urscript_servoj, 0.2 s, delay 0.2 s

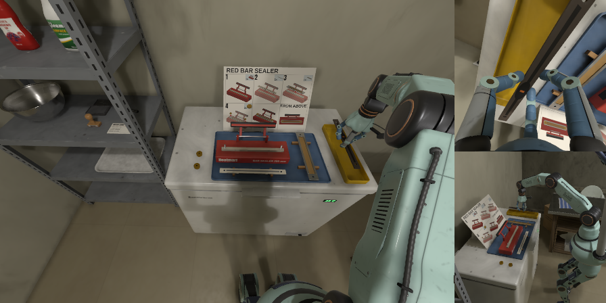R joints 28 47 61 4 65 -115, 557 -297 91, 0 0 -100, 8 100 0, 31, tips 0 -20 147, 21 14 149, -21 14 149. Torso joints 272. Base. Head 0 52. Camera 48 210 665, 62 0 -79, 0 -100 0
servoj([0.4839, 0.8218, 1.0635, 0.0762, 1.1324, -2.0053])
rq_move(199)
set_thumb([0.000, -0.020, 0.147])
set_index([0.021, 0.014, 0.149])
set_middle([-0.021, 0.014, 0.149])
set_torso([0.272])
set_base([0.000, 0.000, 0.0000])
set_head([0.0003, 0.9064])

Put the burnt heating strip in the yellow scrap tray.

servoj([0.5088, 0.9022, 0.9919, 0.0739, 1.1214, -2.0555])
rq_move(226)
set_thumb([0.000, -0.014, 0.144])
set_index([0.019, 0.010, 0.148])
set_middle([-0.020, 0.011, 0.148])
set_base([0.000, 0.000, -0.0001])
